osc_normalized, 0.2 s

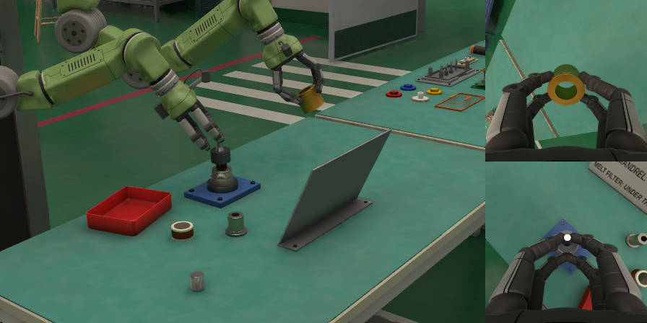R 480 179 127, 42 39 -82, 69 -73 0, 4, tips 19 -8 147, 18 13 146, -18 5 145, -18 -4 145. L 547 452 175, 44 23 -87, -56 -69 -47, 36, tips 19 26 145, 18 -26 146, -18 -26 145, -18 26 146. Base. Camera 1563 -1089 700, -58 74 -35, 79 61 -3

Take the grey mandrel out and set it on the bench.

[-0.002, 0.001, 0.047, 0.000, 0.000, 0.000, 1.00, 0.000, 0.000, 0.000, 0.000, 0.000, 0.000, 0.000, 0.000, 0.000, 0.000, 0.000, 0.000, 0.000, 0.000, 0.000, 0.000, 0.000, 0.000, 0.67, 0.000, 0.000, 0.000, 0.000, 0.000, 0.000, 0.000, 0.000, 0.000, 0.000, 0.000, 0.000, 0.000, 0.000, 0.000]
